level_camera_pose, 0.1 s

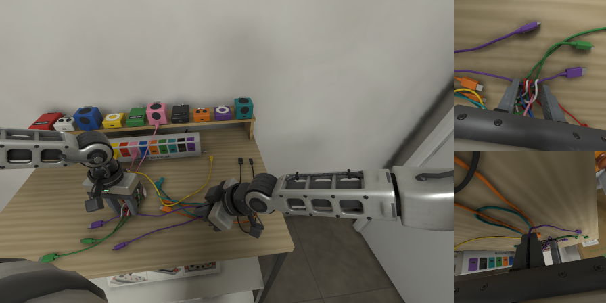R -70 461 284, -67 70 26, -35 0 -94, 2. L -276 480 297, -1 100 -6, -100 0 8, 37. Base. Head 25 42. Camera 505, 0 67 74, 100 0 0
R483615321433570526465500406002 L431620324499600494400500508037 B500500500 E500500

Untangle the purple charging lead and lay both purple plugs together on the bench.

R483615321433570526465500406000 L431620324500600503400500508000
